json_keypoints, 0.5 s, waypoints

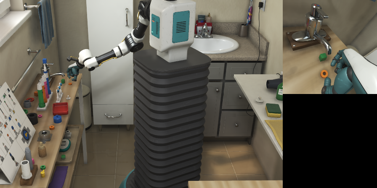R 360 -607 30, 25 4 -97, 17 -99 0, 20, tips 17 22 107, 17 71 107, 6 44 74, -10 40 66, -21 39 60. Base. Camera 944 1603 1040, -40 -80 -44, -90 44 0
{"arm": {"points": [330.0, -612.0, 146.1, 357.0, -587.0, 30.1, 363.9, -626.8, 30.2], "thumb": [17.1, 22.0, 106.6], "index": [17.1, 71.2, 107.4], "middle": [6.1, 43.6, 74.0], "ring": [-9.8, 40.1, 66.1], "little": [-21.3, 39.0, 59.7]}, "base": [0.0, 0.0, 0.000]}

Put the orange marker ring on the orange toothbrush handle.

{"arm": {"points": [339.9, -610.8, 109.9, 367.1, -585.9, -6.0, 373.8, -625.9, -6.0], "thumb": [17.1, 21.9, 106.6], "index": [17.1, 71.3, 107.5], "middle": [6.0, 43.4, 73.3], "ring": [-9.8, 40.1, 66.2], "little": [-20.8, 39.8, 59.3]}, "base": [0.0, 0.1, 0.000]}
